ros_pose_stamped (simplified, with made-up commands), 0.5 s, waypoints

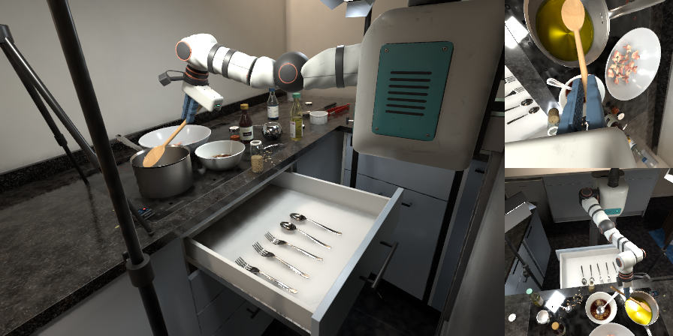R 669 -40 392, 42 11 -90, 91 -2 42, 10. Camera -32 482 598, 59 -68 -42, -77 -63 -7
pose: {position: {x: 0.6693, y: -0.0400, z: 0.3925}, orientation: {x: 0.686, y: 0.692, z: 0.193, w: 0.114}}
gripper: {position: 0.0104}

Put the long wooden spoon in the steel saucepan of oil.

pose: {position: {x: 0.6695, y: -0.0352, z: 0.3321}, orientation: {x: 0.686, y: 0.692, z: 0.193, w: 0.114}}
gripper: {position: 0.0000}
